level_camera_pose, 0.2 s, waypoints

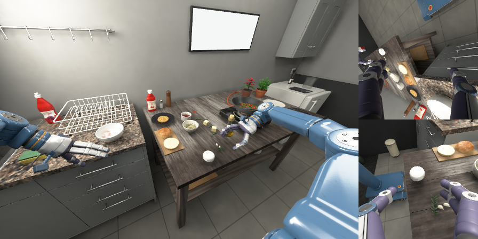R 270 441 472, -74 64 -20, -26 0 96, 90, tips 0 -54 146, 12 53 147, -12 53 147. L -330 381 301, 55 80 23, -83 55 7, 126, tips 0 75 146, 12 -74 147, -12 -74 147. Camera 574, 0 55 84, 100 -1 0
R568610368426564480474500596090t500500500i500500500m500500500 L417595325555580523417555507126t500500500i500500500m500500500

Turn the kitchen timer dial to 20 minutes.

done
